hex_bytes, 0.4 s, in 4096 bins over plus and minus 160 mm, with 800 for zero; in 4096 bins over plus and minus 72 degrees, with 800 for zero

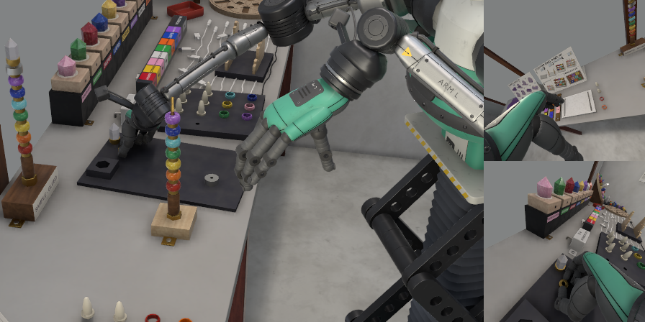R -231 942 1469, -35 94 0, -1 0 100, 6, tips 18 30 107, 18 59 108, 7 44 73, -10 41 65, -21 39 59. L 80 576 868, 0 100 0, 97 0 23, 96, tips 15 12 123, 21 -106 124, 4 -106 125, -13 -107 122, -28 -104 102. Base. Camera 1751, 2 55 84, 100 -4 0

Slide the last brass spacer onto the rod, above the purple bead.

8277FC7A3800800800FFF8048287EF8007D77F98018017D08017FF7BD80880C7CC800800800800800800000800800800800800800800800800800800800800800800800800800
